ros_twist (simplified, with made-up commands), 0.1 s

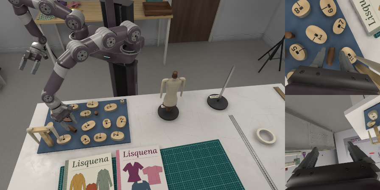R 356 -436 187, 82 -1 -58, 0 100 -1, 94. L 544 23 73, 5 35 -94, 99 -13 0, 46. Base. Camera 938 629 975, -63 -26 -73, -39 92 1

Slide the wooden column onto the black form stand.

right_twist: {linear: {x: 0.000, y: 0.000, z: 0.000}, angular: {x: 0.00, y: 0.00, z: 0.00}}
right_gripper: {position: 0.094}
left_twist: {linear: {x: -0.004, y: -0.030, z: -0.080}, angular: {x: 0.00, y: 0.00, z: 0.00}}
left_gripper: {position: 0.046}
cmd_vel: {linear: {x: 0.000, y: 0.000}, angular: {z: 0.00}}
